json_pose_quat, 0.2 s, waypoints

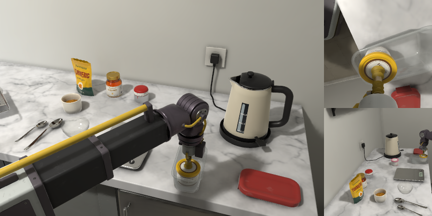R 165 -715 980, 0 0 -100, 67 -74 0, 0. Camera -372 -346 1589, 75 -39 -54, -47 -88 0
{"arm": {"position": [0.165, -0.715, 0.980], "rotation": [0.002, -0.934, -0.358, -0.002], "gripper": 0.000}}

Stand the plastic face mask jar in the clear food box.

{"arm": {"position": [0.165, -0.715, 0.967], "rotation": [-0.001, -0.934, -0.358, 0.002]}}
